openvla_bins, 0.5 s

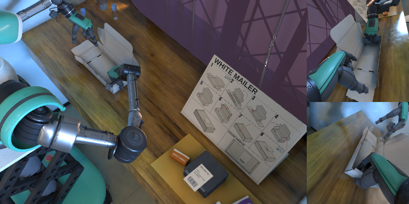R -159 -73 1444, 4 53 85, -66 -62 42, 7, tips 11 28 125, 17 54 124, 6 46 66, -10 43 55, -22 41 52. L -310 -270 1469, -2 76 65, -98 -13 12, 63, tips 15 6 124, 15 -99 125, 6 -44 74, -10 -40 66, -21 -39 59. Base. Camera 1185, 0 -55 -84

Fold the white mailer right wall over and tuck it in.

128 128 128 128 128 128 0 128 128 128 128 128 128 128 128 128 128 128 128 128 128 128 119 120 134 86 100 80 181 128 130 128 128 125 128 128 128 128 128 128 128 128 128 128 128 128 128
